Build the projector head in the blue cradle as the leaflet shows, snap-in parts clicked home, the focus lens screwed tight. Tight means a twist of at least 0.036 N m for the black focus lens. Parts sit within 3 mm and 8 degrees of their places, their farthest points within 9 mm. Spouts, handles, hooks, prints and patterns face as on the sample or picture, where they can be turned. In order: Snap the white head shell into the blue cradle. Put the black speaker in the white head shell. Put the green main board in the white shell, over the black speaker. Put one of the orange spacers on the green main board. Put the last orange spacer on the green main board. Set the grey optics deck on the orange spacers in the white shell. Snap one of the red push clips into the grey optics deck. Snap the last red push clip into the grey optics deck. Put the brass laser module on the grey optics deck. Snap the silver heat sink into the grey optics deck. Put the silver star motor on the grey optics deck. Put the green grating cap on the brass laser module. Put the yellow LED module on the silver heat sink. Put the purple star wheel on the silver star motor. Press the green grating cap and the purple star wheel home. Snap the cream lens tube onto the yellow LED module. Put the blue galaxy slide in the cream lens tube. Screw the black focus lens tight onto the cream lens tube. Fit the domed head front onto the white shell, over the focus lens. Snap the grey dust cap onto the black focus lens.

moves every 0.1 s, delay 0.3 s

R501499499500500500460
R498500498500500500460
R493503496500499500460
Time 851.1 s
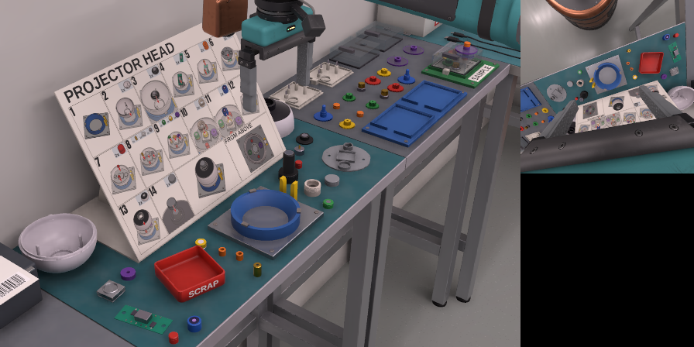C533 R507638512500600500431500427110

R482508492500496500460
R471515487500491500464
R460521482500483500500
R452526478500474500500
R447529476500467500500
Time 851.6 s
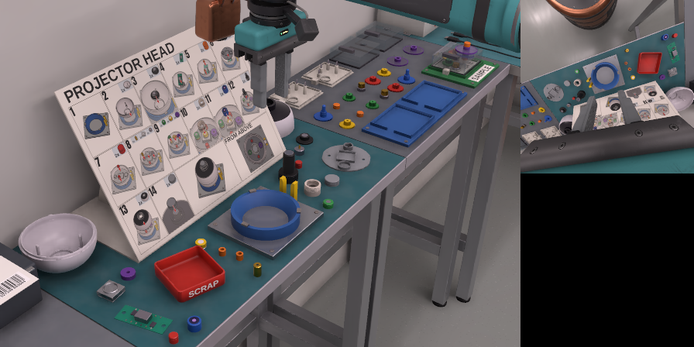C533 R503640510500600500433500426028

R445529475500464501500
R445530475500464501500
R445529475500464501500
R445529475499464500500
R445529476499463501500
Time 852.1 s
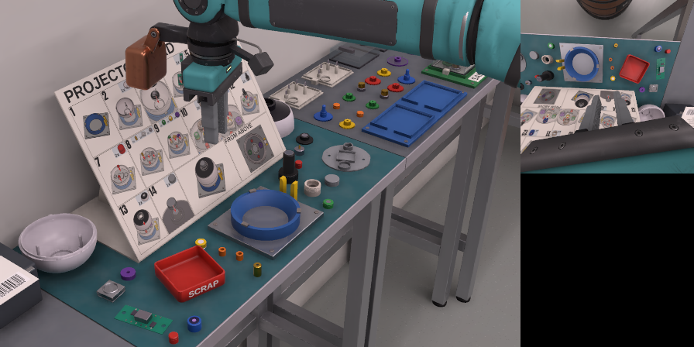C533 R481652501501600500470501405024

R445530476499463501500
R446530476500463501500
R446529476500464501500
R446530476500464500500
R450531479499469500500
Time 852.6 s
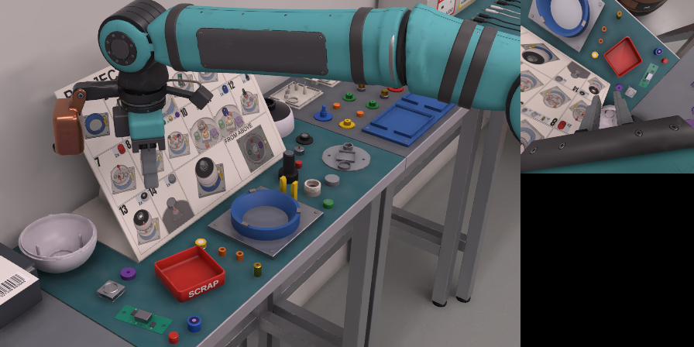C533 R456665491500600500525500403024

R457533481499475500500
R469529486500484501500
R482523491500492501500
R493513496
hold
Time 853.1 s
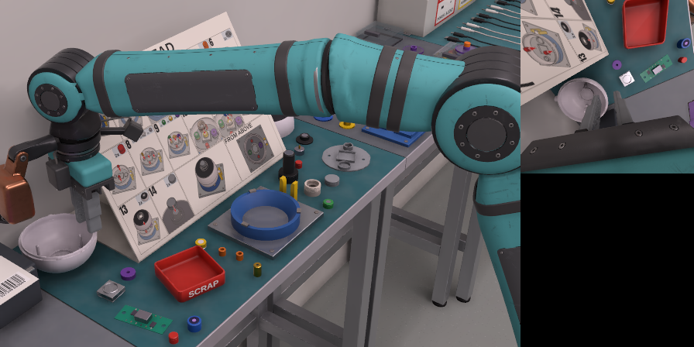C533 R434679482501600500567500425024

R501501500
hold
hold
R501499500
hold
hold
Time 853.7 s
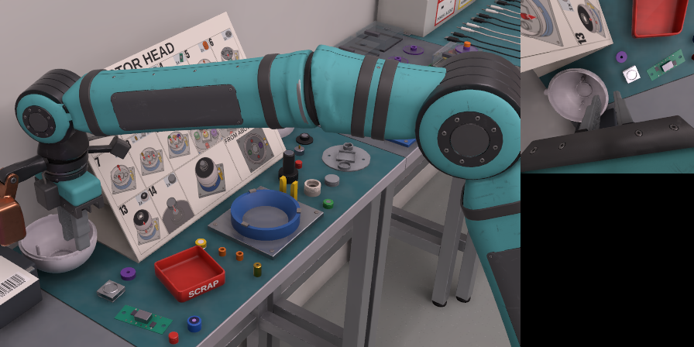C533 R430685480500600500570500428024

R502497500
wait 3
R501499500
R501502500
R500506501
R500512501500501500500
R500515501
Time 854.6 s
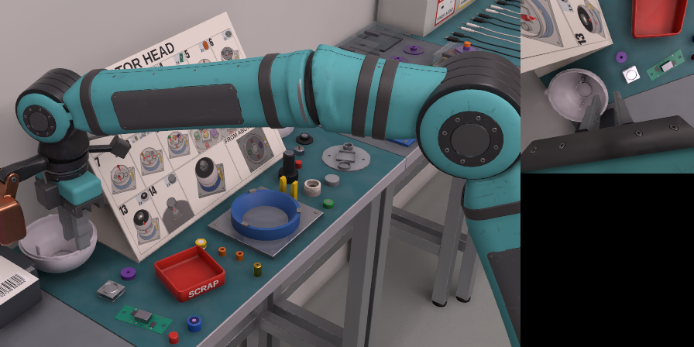C533 R431684480500600500570500428024

R500514500
R501510500
R501506500
hold
hold
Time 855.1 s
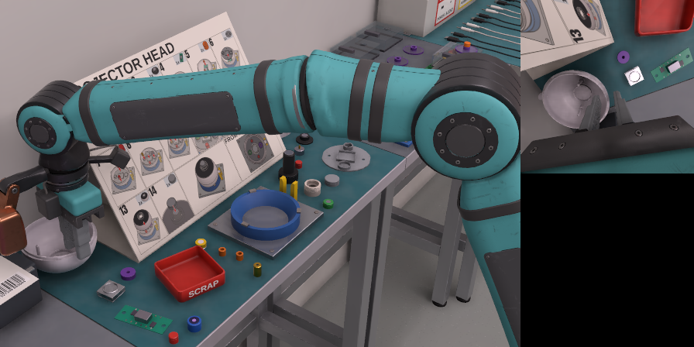C533 R430690481500600500569500428024

hold
R501498500500500500476
hold
hold
hold
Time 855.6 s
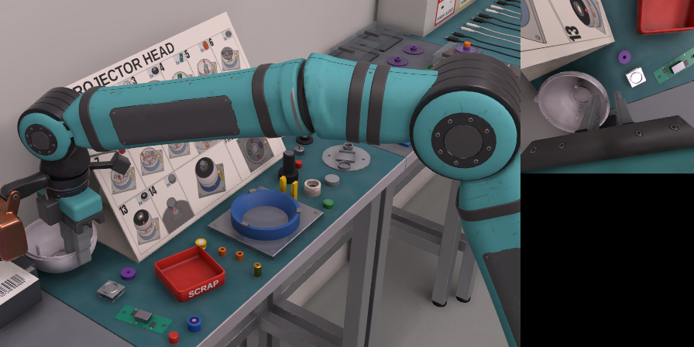C533 R430692481500600500569500428024

R502496500
R502490500
R505481497
R510472491
R518469483
R527471474
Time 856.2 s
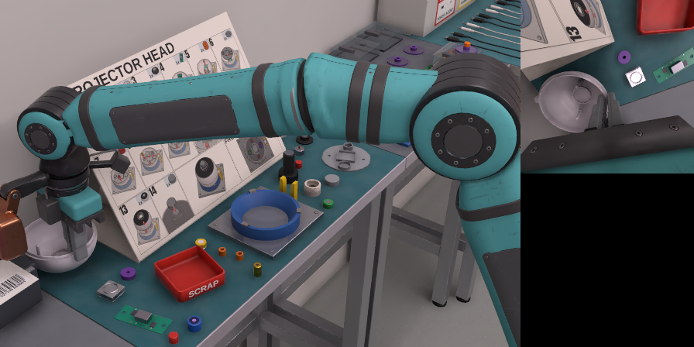C533 R430691481500600500569500428005

R535479467
R540486464
R542491467500501500500
R542493475500503500500
R542494486499507500500
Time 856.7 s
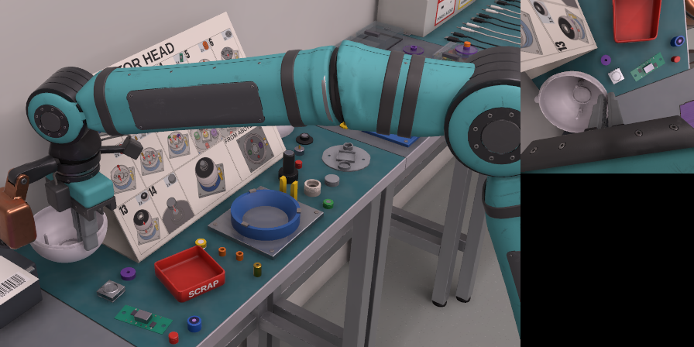C533 R438680473500600500569500428005

R540495497499511500500
R539496508500516500500
R538496517500519500500
R537496525500521500500
R535496530500522500500
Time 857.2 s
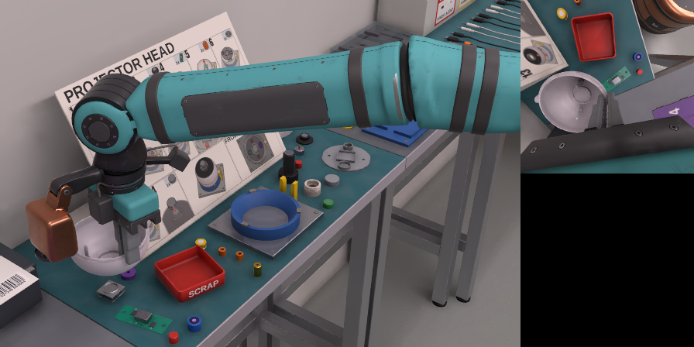C533 R456677463500600500564500423005

R532497532501523500500
R531497533501523500500
R531497534501523500500
R532497534500522500500
R531497534500522500500
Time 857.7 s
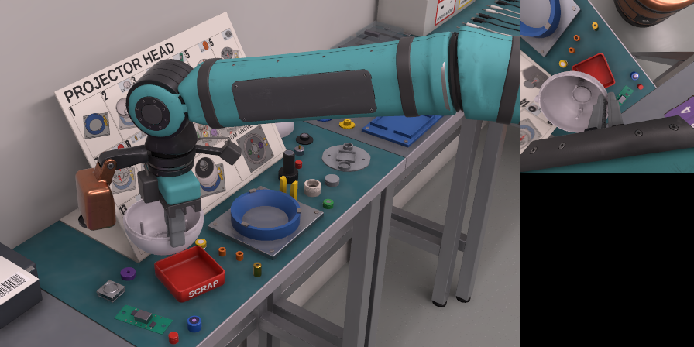C533 R472677474500600500533500406005

R531497533500522500500
R531498533501523500500
R531499533501522500500
R530501532501520500500
R529506531501517500500
